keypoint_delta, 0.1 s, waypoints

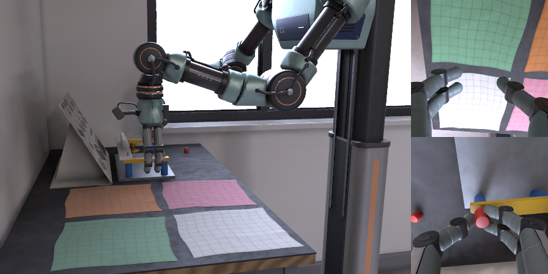R -210 324 1736, -3 100 0, -98 -3 -21, 8, tips 0 -12 145, 12 13 146, -12 12 146. L -124 249 956, -1 100 0, -27 0 96, 45, tips 0 32 145, 12 -31 147, -12 -30 146. Base. Camera 426, 0 19 98, 100 -1 0

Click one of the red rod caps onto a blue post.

R499506500494501497510501501t500523488i500481491m500482492 L500500500499500504502500495t500500500i500500500m500500500 B500500500
